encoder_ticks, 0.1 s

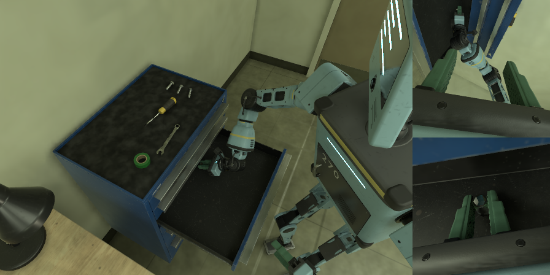R joints 52 51 -95 89 -19 -74 -48, 435 -442 20, 69 -53 -49, -61 -79 0, 18. L joints 23 60 -36 132 -80 27 -135, 336 107 295, 25 -93 -27, 23 -22 95, 63. Torso joints 471. Camera 618 277 1152, -18 -61 -77, -96 28 0
2639,2634,970,3059,1830,1212,1506,18,2312,2731,1639,3549,1142,2358,509,63,471

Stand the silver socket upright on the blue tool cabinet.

2634,2650,971,3119,1829,1169,1494,1,2311,2732,1639,3550,1143,2357,508,63,471
